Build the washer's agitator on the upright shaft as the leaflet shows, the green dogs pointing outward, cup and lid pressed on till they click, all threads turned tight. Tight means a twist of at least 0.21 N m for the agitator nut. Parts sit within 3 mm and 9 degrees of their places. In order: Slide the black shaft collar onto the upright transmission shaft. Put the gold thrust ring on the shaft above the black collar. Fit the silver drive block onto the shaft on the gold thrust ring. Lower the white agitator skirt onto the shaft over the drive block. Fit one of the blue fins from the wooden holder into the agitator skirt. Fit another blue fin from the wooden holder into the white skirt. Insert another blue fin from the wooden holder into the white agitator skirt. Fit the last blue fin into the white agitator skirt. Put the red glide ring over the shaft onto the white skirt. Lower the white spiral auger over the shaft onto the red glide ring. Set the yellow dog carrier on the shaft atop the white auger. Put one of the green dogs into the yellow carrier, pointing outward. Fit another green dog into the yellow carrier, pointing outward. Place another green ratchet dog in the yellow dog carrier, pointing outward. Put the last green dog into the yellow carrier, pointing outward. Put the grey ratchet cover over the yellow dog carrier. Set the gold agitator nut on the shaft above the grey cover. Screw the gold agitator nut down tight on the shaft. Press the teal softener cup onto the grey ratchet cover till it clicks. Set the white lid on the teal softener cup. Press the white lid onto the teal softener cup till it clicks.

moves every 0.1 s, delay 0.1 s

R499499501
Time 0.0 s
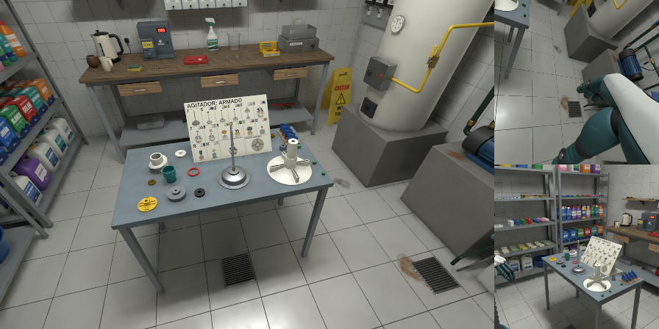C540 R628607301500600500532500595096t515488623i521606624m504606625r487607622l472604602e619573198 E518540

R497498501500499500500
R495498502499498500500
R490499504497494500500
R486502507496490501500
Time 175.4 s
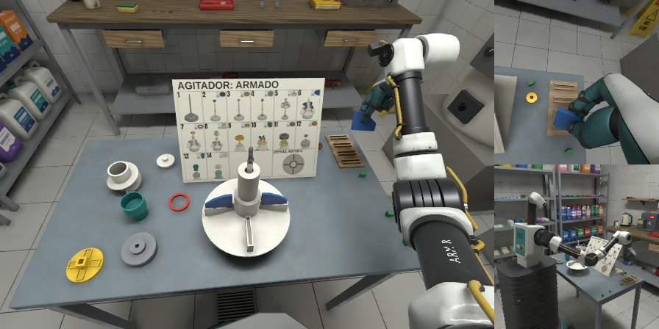C549 R589600384474594481533528590000t515538623i524552625m507553625r490543556l478542551e582583302 E482542

B487556473
B486560471
B485564468
B485567467
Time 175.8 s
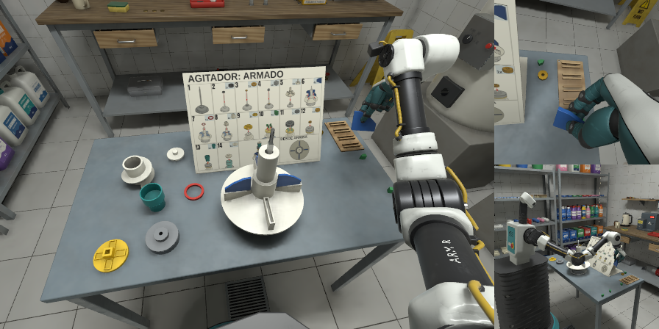C549 R589600384474595481533528590000t515538623i524552625m507553625r490543556l478542551e583583302 E482542

B485570465
B484573464
B483574464
B483574464
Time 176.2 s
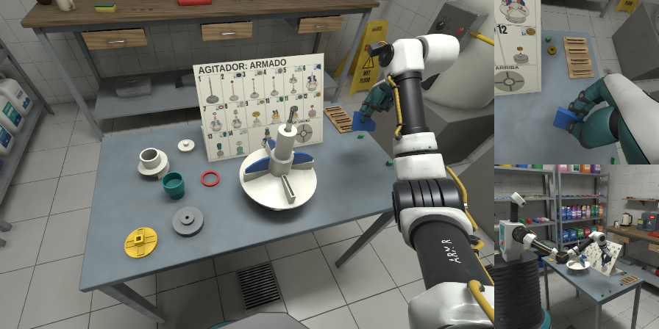C549 R589600384474594481533528590000t515538623i524552625m507553625r490543556l478542551e583583303 E482542

B484575463
B484573464
B484571466
B484569466
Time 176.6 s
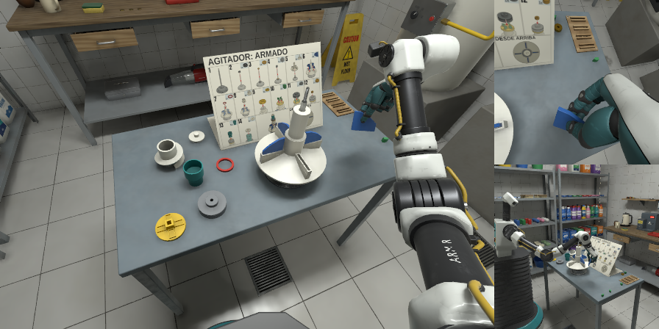C549 R589600384474595481533528590000t515538623i524552625m507553625r490543556l478542551e584583303 E482542

B485565468
B486560470
B487557472
B488551475
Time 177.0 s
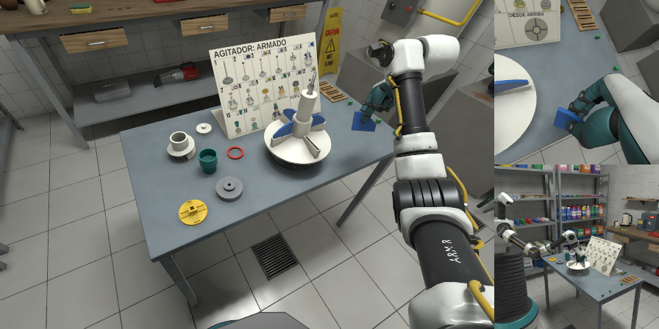C549 R590600384474595481533528590000t515538623i524552625m507553625r490543556l478542551e583583303 E482542

B489546478
B491539481
B492534483
Rt507538478i494478488 B494526487
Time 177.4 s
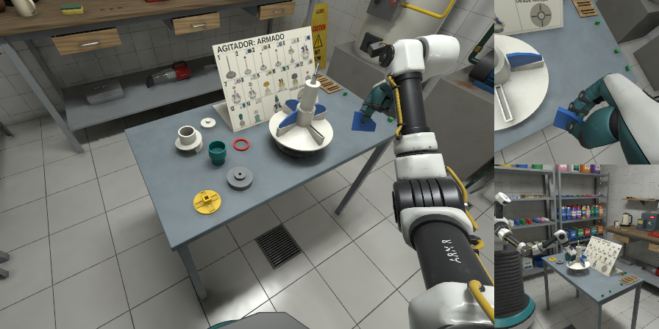C549 R590600385474595481533528590000t515538623i524552625m507553625r490543556l478542551e583583302 E482542

B495519491
B497511494
hold
hold
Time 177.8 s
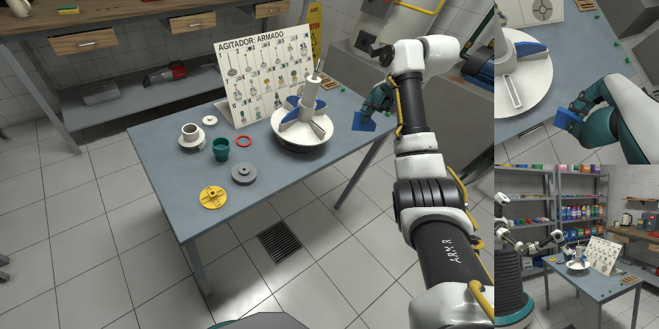C549 R590600385474595481533528590000t516538623i524552625m507552625r490543556l478542551e582583300 E482542

hold
hold
hold
R487495504500509500500
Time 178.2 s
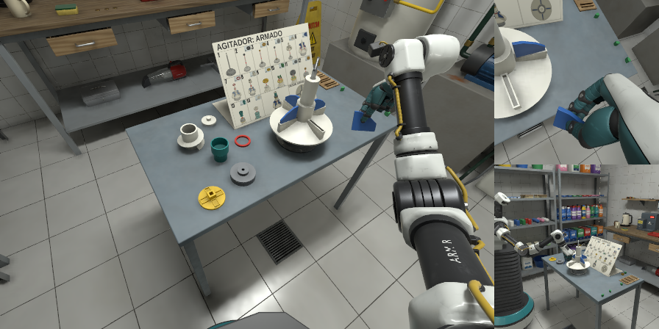C549 R589600384474594481533528590000t516538623i524552625m507552625r490543556l478542551e581583300 E482542

R476495510500519501500
R465494516500527501500
R462494517501529501500
R461495517501530501500
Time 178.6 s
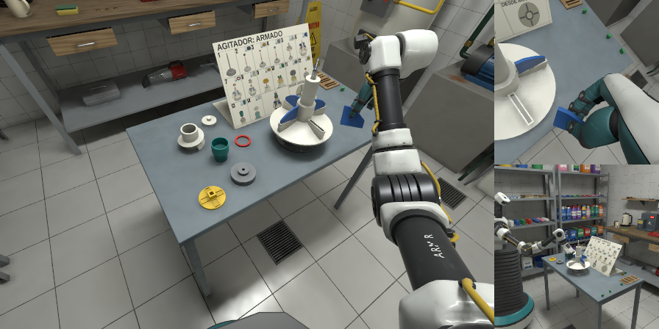C549 R581599389469594488554528579000t516538623i524552625m507552625r490543556l478542551e573584304 E482542

R462497515500530501500
R465502514500528500500
R470507511499523500500
R481514507499514499500
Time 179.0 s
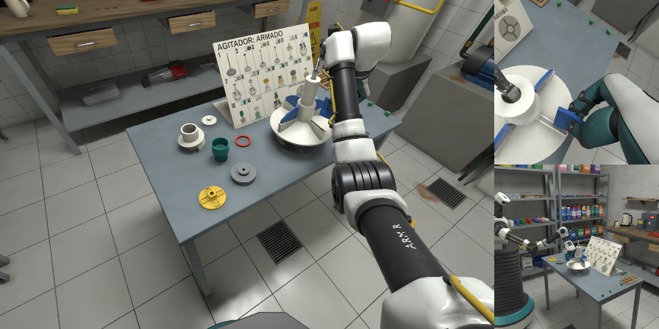C549 R567599396466594501580529553000t516538623i524552625m507552625r490543556l478542551e556584310 E482542

R491517503498506499500
R498513500
hold
hold
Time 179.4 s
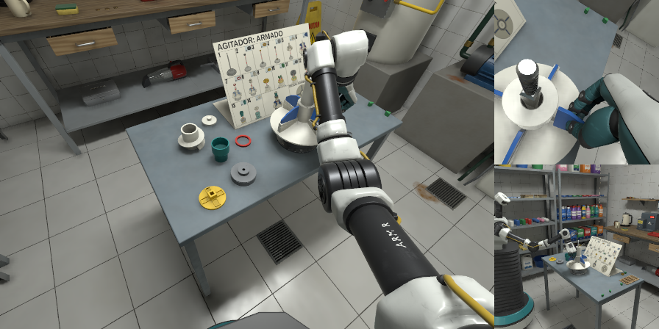C549 R564605398466594502584529546000t516538623i524552625m507552625r490543556l478542551e550584311 E482542

hold
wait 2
R500499499
hold
hold
